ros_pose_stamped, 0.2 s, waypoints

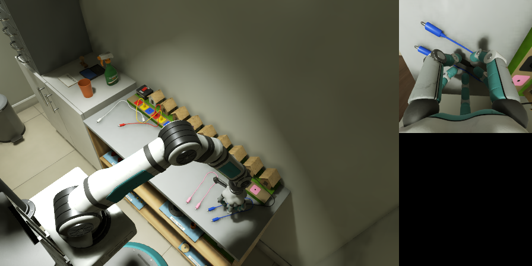R 569 -241 41, 0 0 -100, 67 -74 0, 36, tips 0 -26 147, 27 -9 148, 15 21 147, -16 21 147, -25 -8 147. Base. Camera 16 -450 1203, 51 39 -77, 66 -75 6
pose: {position: {x: 0.5689, y: -0.2407, z: 0.0410}, orientation: {x: 0.933, y: 0.359, z: 0.001, w: 0.002}}
gripper: {position: 0.0365}
thumb: {thumb_x: 0.0000, thumb_y: -0.0262, thumb_z: 0.1466}
index: {index_x: 0.0274, index_y: -0.0088, index_z: 0.1479}
middle: {middle_x: 0.0154, middle_y: 0.0212, middle_z: 0.1468}
ring: {ring_x: -0.0157, ring_y: 0.0210, ring_z: 0.1468}
little: {little_x: -0.0249, little_y: -0.0080, little_z: 0.1466}
base: {forward: 0.0000, left: 0.0000, turn_left: 0.000}

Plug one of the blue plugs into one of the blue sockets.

pose: {position: {x: 0.5690, y: -0.2374, z: 0.0640}, orientation: {x: 0.933, y: 0.359, z: 0.001, w: 0.002}}
gripper: {position: 0.0364}
thumb: {thumb_x: 0.0000, thumb_y: -0.0261, thumb_z: 0.1466}
index: {index_x: 0.0251, index_y: -0.0077, index_z: 0.1471}
middle: {middle_x: 0.0153, middle_y: 0.0212, middle_z: 0.1469}
ring: {ring_x: -0.0156, ring_y: 0.0213, ring_z: 0.1468}
little: {little_x: -0.0253, little_y: -0.0084, little_z: 0.1471}
base: {forward: 0.0000, left: 0.0008, turn_left: 0.000}
